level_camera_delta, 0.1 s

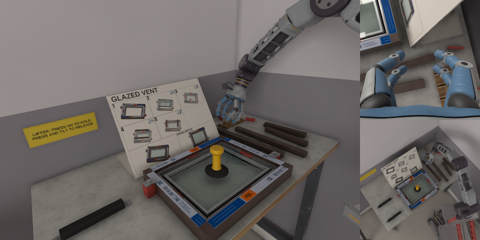R 194 338 849, -43 88 -20, -40 1 91, 60, tips 19 -38 147, 18 38 146, -18 38 147, -18 -38 147. Base. Camera 429, -2 37 93, 100 6 0

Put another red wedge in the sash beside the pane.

R469506558499504504501t500500500m500500500r500500500 B500500500
